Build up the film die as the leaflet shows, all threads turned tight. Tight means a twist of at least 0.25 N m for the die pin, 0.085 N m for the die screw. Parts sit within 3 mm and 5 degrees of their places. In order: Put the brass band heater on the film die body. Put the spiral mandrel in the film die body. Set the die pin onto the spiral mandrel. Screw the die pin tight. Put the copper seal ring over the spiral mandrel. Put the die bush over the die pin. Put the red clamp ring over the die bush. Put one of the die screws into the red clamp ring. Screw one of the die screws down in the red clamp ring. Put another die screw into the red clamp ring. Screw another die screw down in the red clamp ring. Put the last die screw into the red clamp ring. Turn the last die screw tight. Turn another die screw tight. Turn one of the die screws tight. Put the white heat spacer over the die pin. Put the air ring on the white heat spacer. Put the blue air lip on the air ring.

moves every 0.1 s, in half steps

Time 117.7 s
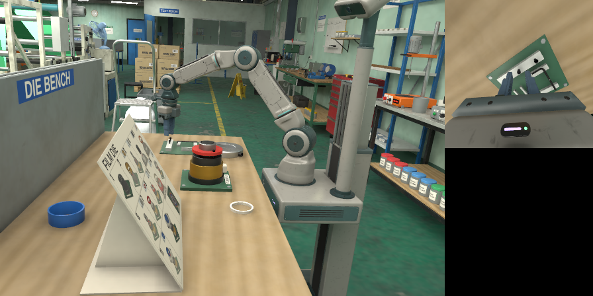C516 R446602647500600501544499590027e526514624

R500504500
R500522500e497506510
R501540498
R501536498
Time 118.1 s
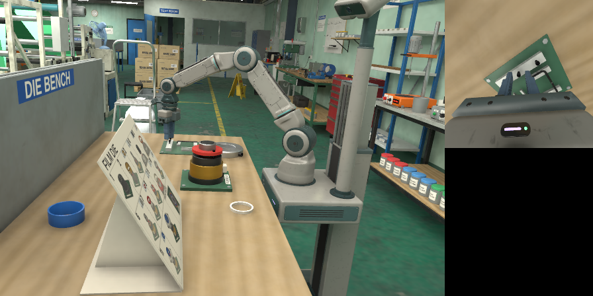C516 R446607647500600501545499589027e525515625

R501518498
R500506500
hold
hold
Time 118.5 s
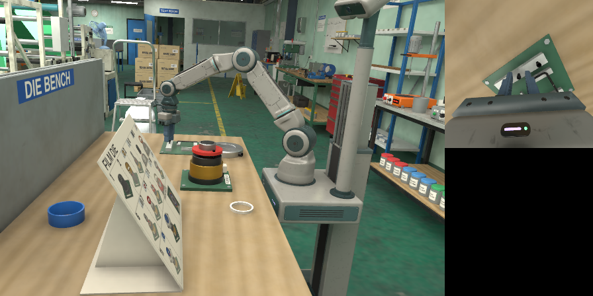C516 R446609647500600501545499590027e524515625

R500500500500500500474
hold
hold
hold
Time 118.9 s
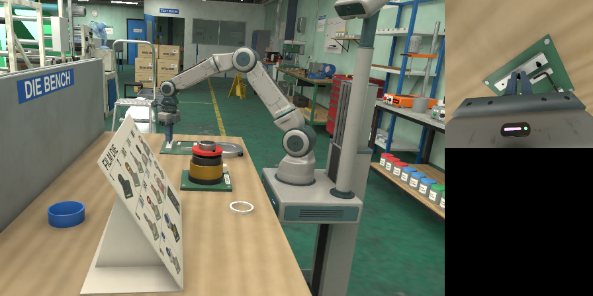C516 R446609647500600501545499590008e524515625

hold
hold
R500484500
R501468498
R505452491500498500500
